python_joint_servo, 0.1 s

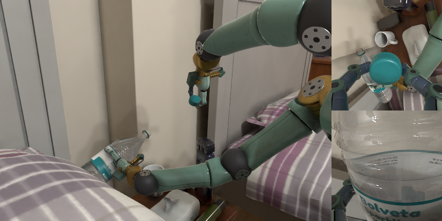R joints 56 6 -14 48 100 55 73, 645 -303 207, 65 -76 3, -25 -25 -94, 77, tips 0 -30 99, 0 58 89. L joints 152 -15 -119 74 -23 45 174, 398 -233 410, 10 -49 -87, -34 80 -49, 24, tips 0 17 96, 0 -19 96. Torso joints 130. Camera 504 416 605, -4 -95 -32, -100 4 0
right.servo_j([0.975, 0.111, -0.245, 0.841, 1.749, 0.965, 1.281])
right.gripper.move(0.077)
right.move_thumb(0.000, -0.030, 0.099)
right.move_index(0.000, 0.058, 0.089)
left.servo_j([2.655, -0.257, -2.073, 1.285, -0.405, 0.788, 3.040])
left.gripper.move(0.024)
left.move_thumb(0.000, 0.017, 0.096)
left.move_index(0.000, -0.019, 0.096)
torso.move(0.130)

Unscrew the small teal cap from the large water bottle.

right.servo_j([0.979, 0.112, -0.249, 0.829, 1.738, 0.963, 1.315])
right.gripper.move(0.062)
right.move_thumb(0.000, 0.005, 0.086)
right.move_index(0.000, -0.018, 0.076)
left.servo_j([2.655, -0.257, -2.073, 1.287, -0.406, 0.786, 3.040])
left.gripper.move(0.010)
left.move_thumb(0.000, -0.011, 0.080)
left.move_index(0.000, 0.020, 0.066)
